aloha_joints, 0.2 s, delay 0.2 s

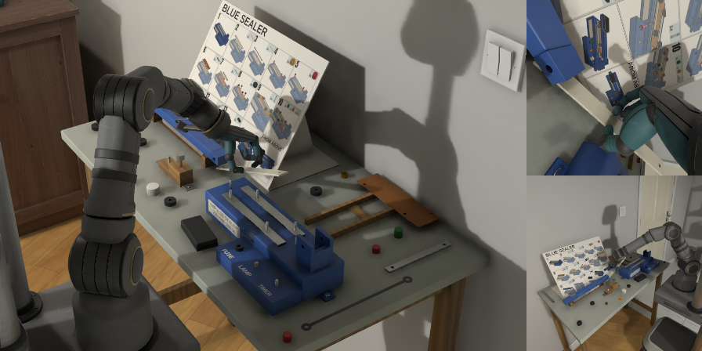R joints -46 26 -3 95 -51 55 65, 479 229 49, 1 -41 -91, 100 -1 1, 11, tips 15 23 91, 16 54 92, 5 37 54. Torso joints 418. Base. Camera -328 -1074 1018, 46 71 -54, 84 -54 0
[-0.805, 0.462, -0.061, 1.659, -0.890, 0.965, 1.131, 0.13, 0.015, 0.023, 0.091, 0.016, 0.054, 0.092, 0.005, 0.037, 0.054, 0.418, 0.000, 0.000, 0.000]

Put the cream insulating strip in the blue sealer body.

[-0.772, 0.393, -0.078, 1.714, -0.896, 0.956, 1.073, 0.00, 0.016, 0.034, 0.086, 0.017, 0.043, 0.086, 0.005, 0.038, 0.054, 0.418, 0.000, 0.000, 0.000]
